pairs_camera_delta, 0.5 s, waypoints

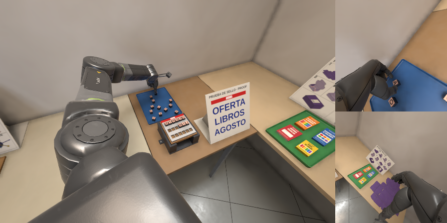R 566 -75 40, 0 69 73, 79 -45 42, 96, tips 15 -12 123, 21 106 124, 4 106 125, -13 107 122, -28 104 102. L -83 -147 934, 1 68 73, 6 73 -68, 12, tips 15 -28 124, 15 -66 125, 6 -43 74, -10 -40 66, -21 -39 59. Base. Head 52 47. Camera 624, 0 -69 -73

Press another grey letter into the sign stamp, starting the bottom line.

R: position x=+0 y=+0 z=+0 rotation rx=+0.1 ry=+0.0 rz=+0.0 | L: position x=+1 y=+11 z=+10 rotation rx=-0.1 ry=+0.0 rz=+0.7 grip=-5 thumb thumb_x=+0 thumb_y=-4 thumb_z=+1 index index_x=+0 index_y=+5 index_z=+0 middle middle_x=+0 middle_y=+0 middle_z=+0 ring ring_x=+0 ring_y=+0 ring_z=+0 little little_x=+0 little_y=+0 little_z=+0 | base forward=+0 left=+0 turn_left=+0.0
